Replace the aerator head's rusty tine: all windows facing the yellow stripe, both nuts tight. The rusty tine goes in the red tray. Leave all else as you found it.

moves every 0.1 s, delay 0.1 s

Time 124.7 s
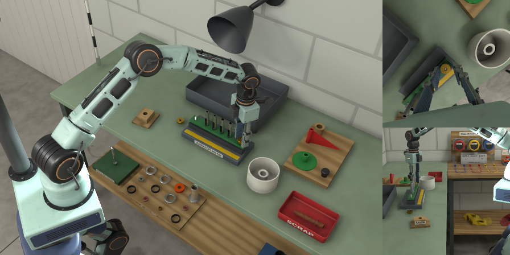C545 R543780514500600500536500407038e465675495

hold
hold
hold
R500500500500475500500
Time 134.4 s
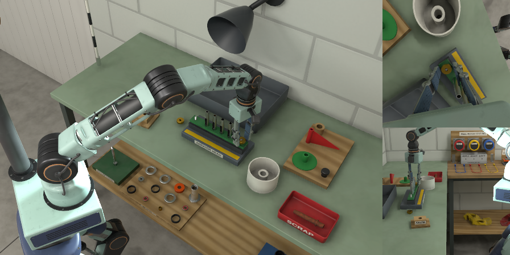C545 R543780515500600500423500436038e482676463

R500500499500441500500
R500500499500441500500
R500500500500441500500
R500500501500442500500
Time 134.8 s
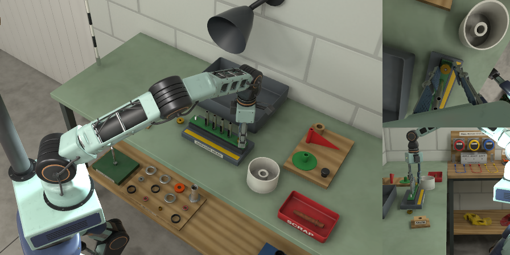C545 R543780515500600500503500400039e485680457

R500500500500445499484
R500500500500466500500
R500500500500489500500
hold
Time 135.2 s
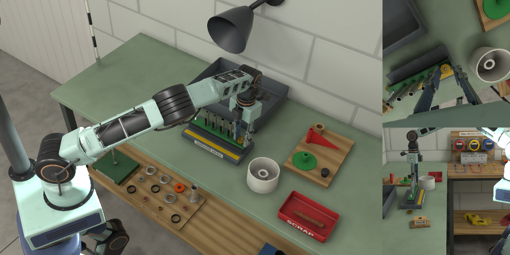C545 R543780515500600500569500428031e487683454

hold
hold
R501500499500504500500
R501500499500524500500
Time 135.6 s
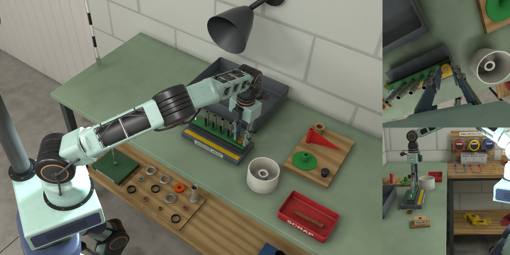C545 R543780515500600500570500429029e487683454

R501500499500545500500
R501500499500555500500e496493507
R502500499500558500500
R502500499500557500500
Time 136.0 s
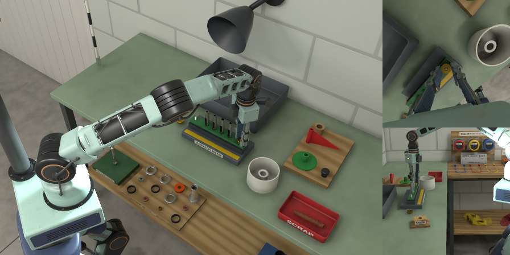C545 R542780515500600500522500402029e486680456

R502500499500557500500
R502500498500557500500
R501500498499558500500
R501500498499558500500
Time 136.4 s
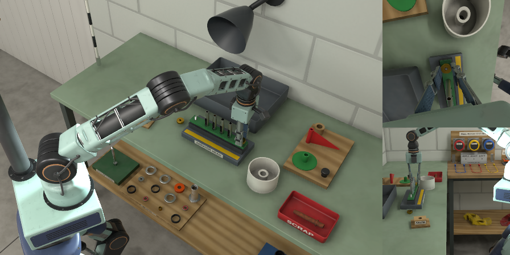C545 R542780515499600501442500419029e483677461

R501500498499558500500
R501500498499557500500
R501500498499557500500
R501500498500558500500
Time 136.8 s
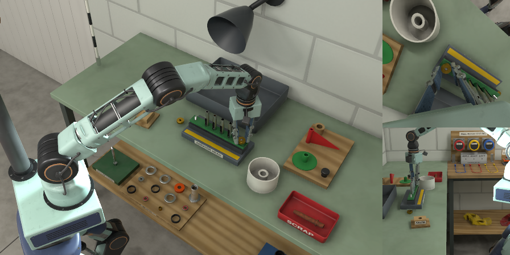C545 R543780515500600501400500490029e480674466

R501500498500558500500
R500500498500558500500
R500500498499558501500
R500500498500557501500
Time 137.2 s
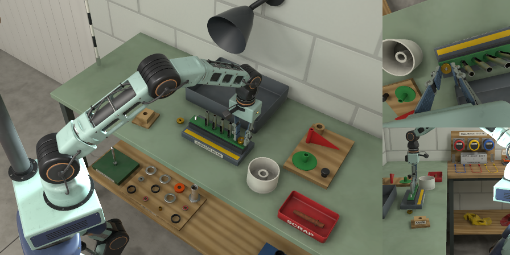C545 R543780515500600501427500569029e477672472

R500500498500557500500
R500500499500558500500e494499511
R500500499499557500500
R500500499500557500500
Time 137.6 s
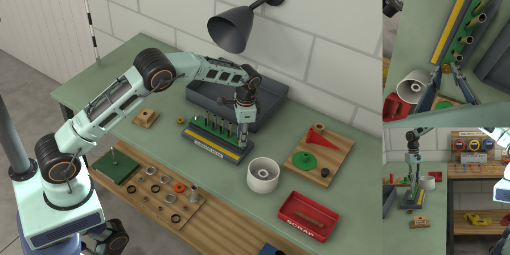C545 R543780515500600501504499600028e474672477

R500500499500556500500
R500500499500556500500
R500500499500557500500
R500500499500557500500
